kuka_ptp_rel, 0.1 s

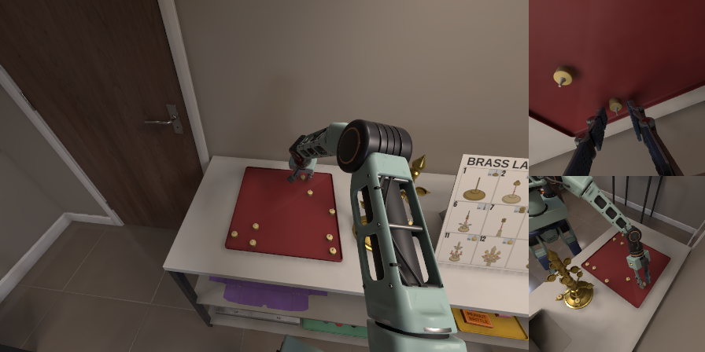R joints -18 64 15 70 -56 28 66, 722 277 37, 50 1 -87, -3 100 0, 38. Torso joints 407. Camera -4 166 727, 66 27 -70, 38 -93 0

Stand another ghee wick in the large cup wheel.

GRIP(20.5)
